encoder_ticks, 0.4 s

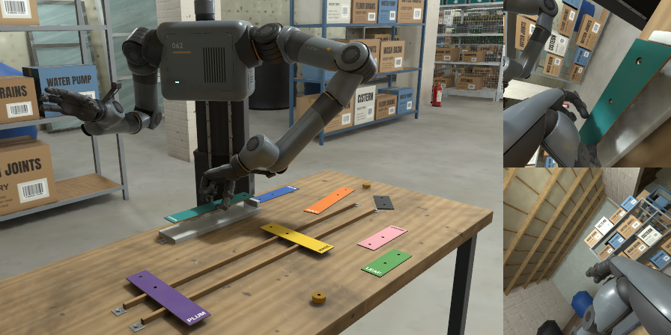R joints -33 13 3 132 -130 -6 -140, 473 -230 364, 86 51 6, 45 -81 36, 96, tips 17 -13 122, 29 106 123, 6 107 125, -18 107 121. L joints 51 73 -106 116 -16 14 14, 365 85 59, 41 -33 -85, 51 86 -9, 27, tips 18 -17 108, 27 -76 109, 6 -45 64, -14 -43 57. Torso joints 800. Base. Camera 1510 457 525, -94 -20 -28, -21 98 -2
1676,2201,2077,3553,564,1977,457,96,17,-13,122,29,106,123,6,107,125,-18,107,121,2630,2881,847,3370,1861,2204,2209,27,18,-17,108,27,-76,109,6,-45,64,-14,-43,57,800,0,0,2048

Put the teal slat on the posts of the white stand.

1676,2201,2077,3552,564,1977,457,96,17,-13,122,29,106,124,6,107,125,-18,107,121,2576,2838,874,3314,1871,2209,2173,11,20,-32,104,26,-61,103,6,-45,63,-13,-43,57,800,0,0,2048
